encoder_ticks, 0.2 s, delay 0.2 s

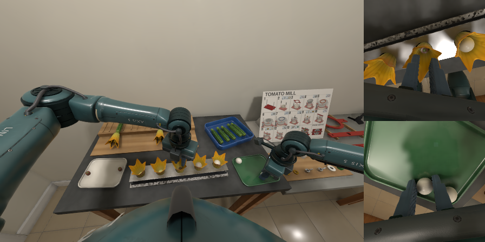R joints 73 78 -100 119 -106 69 -3, 341 -345 23, 0 1 -100, 73 -68 -1, 26. L joints 89 17 -100 110 -95 81 70, 357 7 100, 0 1 -100, -38 -92 -1, 17. Torso joints 455. Base. Head 0 42. Camera 113 0 530, 74 0 -67, 0 -100 0
2881,2936,915,3404,841,2832,2018,26,3056,2243,908,3294,970,2968,2849,17,455,0,0,2048,2047,2526

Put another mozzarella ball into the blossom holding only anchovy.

2921,2956,955,3445,885,2901,2021,25,3085,2264,936,3316,1005,2993,2845,17,455,0,0,2048,2047,2526
